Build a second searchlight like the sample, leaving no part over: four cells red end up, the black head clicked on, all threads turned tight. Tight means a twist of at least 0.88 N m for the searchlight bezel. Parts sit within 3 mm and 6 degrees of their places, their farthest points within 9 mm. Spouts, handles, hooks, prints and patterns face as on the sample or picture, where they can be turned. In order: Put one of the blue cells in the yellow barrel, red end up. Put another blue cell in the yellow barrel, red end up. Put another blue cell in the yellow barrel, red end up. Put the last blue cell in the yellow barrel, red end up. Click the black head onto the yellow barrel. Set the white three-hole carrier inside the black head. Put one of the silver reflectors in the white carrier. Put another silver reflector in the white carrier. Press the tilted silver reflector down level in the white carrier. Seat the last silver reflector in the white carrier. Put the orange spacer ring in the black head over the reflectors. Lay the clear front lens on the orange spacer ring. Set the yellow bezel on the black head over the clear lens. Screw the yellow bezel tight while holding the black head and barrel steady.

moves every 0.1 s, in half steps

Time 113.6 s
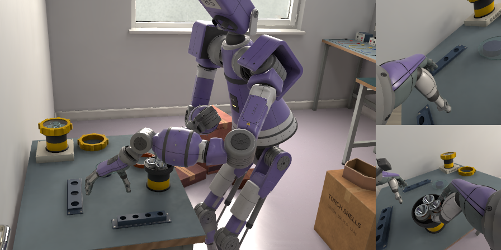C524 R490672574470574440411500545025t515520624i515575625m507544570r490540562e521666661 L448681534497600505600503506096t515515621i521392623m504391624r487391620e548632521

Rt500497500i500501500m500500504
hold
Rr500500501
Rt500498500m500500501
hold
Rt500498501
Rt500498501
hold
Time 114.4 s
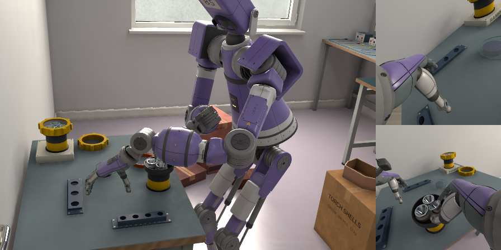C524 R490672574470574440411500545028t515517625i515577625m507544574r490540566e521666661 L448681534497600505600503506096t515515621i521392623m504391624r487391620e548632521

R500496500t500498500
R500490500
R498482501500498500500
R495474503502494499500t500501500
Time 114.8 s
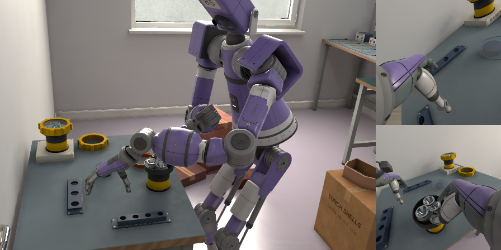C524 R490670574470574440410500545030t515516625i515577625m507544574r490540566e521666660 L448681534497600505600503506096t515515621i521392623m504391624r487391620e548632521

R495472503504488499500
R495474503505480497500e470494506
R498480499507472494500t500495500i500506500
R496484493509466494500t500492500i500508500
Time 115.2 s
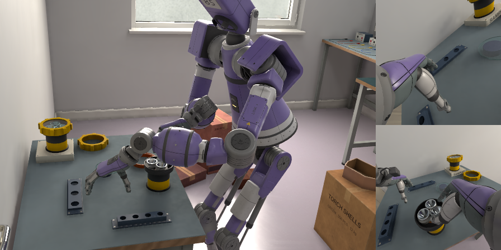C524 R489665575480577439405501532029t515516625i515577625m507544574r490540566e515665661 L448681534497600505600503506096t515515621i521392623m504391624r487391620e548632521

R496490486511464493500i500507500
R495492483511464493500
R493492481510464491500e457488501
R492490484508462492500
